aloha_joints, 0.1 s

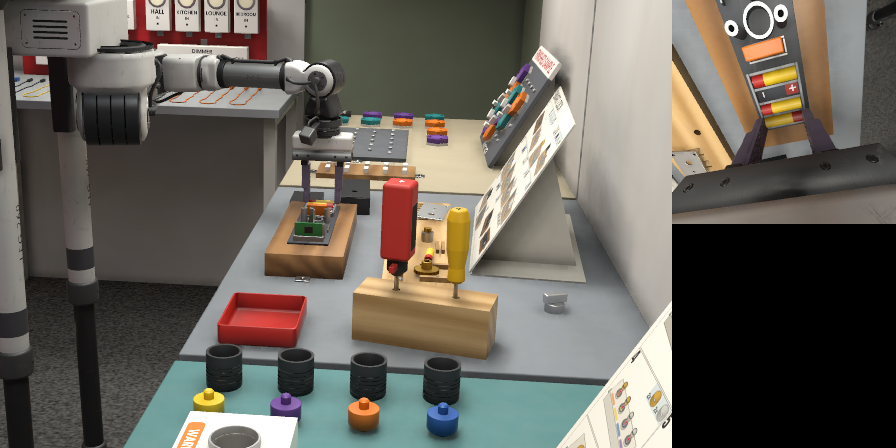R joints -103 91 87 120 -92 -91 74, 547 292 926, 0 0 -100, -100 1 0, 47. Torso joints 647. Base. Camera 719 -1506 1405, -8 96 -28, 100 9 2
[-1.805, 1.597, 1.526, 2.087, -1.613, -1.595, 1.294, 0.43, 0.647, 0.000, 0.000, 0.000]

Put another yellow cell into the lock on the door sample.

[-1.804, 1.597, 1.526, 2.087, -1.613, -1.596, 1.294, 0.52, 0.647, 0.000, 0.000, 0.000]
